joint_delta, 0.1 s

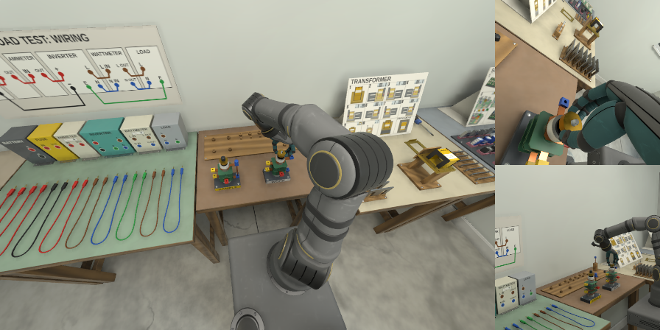R joints 36 13 48 103 -39 92 131, 408 -54 150, 1 0 -100, -35 -94 -1, 23, tips 13 22 104, 20 57 105, 5 58 105. Torso joints 477. Base. Head -10 52. Camera 14 146 614, 61 -11 -79, -17 -99 0

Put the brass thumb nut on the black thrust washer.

R476548483453511564584485t502517495i499491497m500492497 B500500500
